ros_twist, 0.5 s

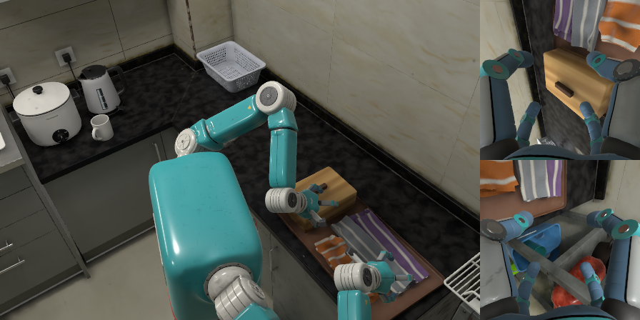R 465 -273 203, 71 22 -67, 65 -58 50, 80, tips 0 -47 123, 46 0 123, 0 47 123, -47 0 123. L 386 9 209, 70 25 -67, -24 -80 -55, 79, tips 0 47 123, 46 0 123, 0 -46 123, -46 0 123. Base. Camera -28 -786 1259, 15 71 -69, 96 -27 -7

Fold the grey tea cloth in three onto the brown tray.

right_twist: {linear: {x: -0.004, y: -0.002, z: 0.016}, angular: {x: 0.00, y: 0.00, z: 0.00}}
right_gripper: {position: 0.080}
right_thumb: {thumb_x: 0.000, thumb_y: 0.000, thumb_z: 0.000}
right_index: {index_x: 0.000, index_y: 0.000, index_z: 0.000}
right_middle: {middle_x: 0.000, middle_y: 0.000, middle_z: 0.000}
right_ring: {ring_x: 0.000, ring_y: 0.000, ring_z: 0.000}
left_twist: {linear: {x: -0.005, y: -0.001, z: 0.016}, angular: {x: 0.00, y: 0.00, z: 0.00}}
left_gripper: {position: 0.080}
left_thumb: {thumb_x: 0.000, thumb_y: 0.000, thumb_z: 0.000}
left_index: {index_x: 0.000, index_y: 0.000, index_z: 0.000}
left_middle: {middle_x: 0.000, middle_y: 0.000, middle_z: 0.000}
left_ring: {ring_x: 0.000, ring_y: 0.000, ring_z: 0.000}
cmd_vel: {linear: {x: 0.000, y: 0.000}, angular: {z: 0.000}}
